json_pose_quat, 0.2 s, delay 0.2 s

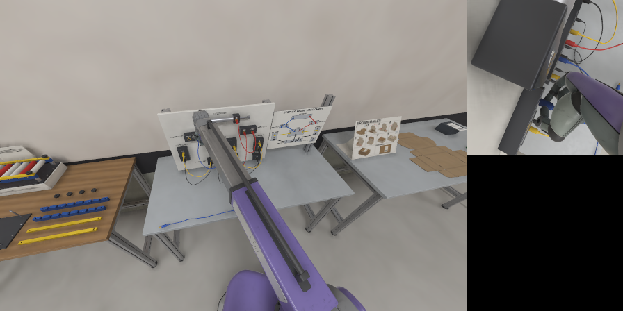R 724 571 315, 9 76 -65, 29 -64 -71, 0, tips 17 36 104, 18 61 105, 7 33 70, -8 29 65, -17 31 57. Base. Camera 37 190 920, 70 15 -70, 21 -98 0
{"arm": {"position": [0.724, 0.571, 0.315], "rotation": [0.407, -0.900, -0.115, -0.105], "gripper": 0.000, "thumb": [0.017, 0.036, 0.104], "index": [0.018, 0.061, 0.105], "middle": [0.007, 0.033, 0.070], "ring": [-0.008, 0.029, 0.065], "little": [-0.017, 0.031, 0.057]}, "base": [0.000, 0.000, 0.000]}

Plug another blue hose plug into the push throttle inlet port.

{"arm": {"position": [0.725, 0.570, 0.316], "gripper": 0.009, "thumb": [0.017, 0.025, 0.104], "index": [0.018, 0.070, 0.105], "middle": [0.007, 0.034, 0.078], "ring": [-0.009, 0.030, 0.071], "little": [-0.017, 0.031, 0.062]}}
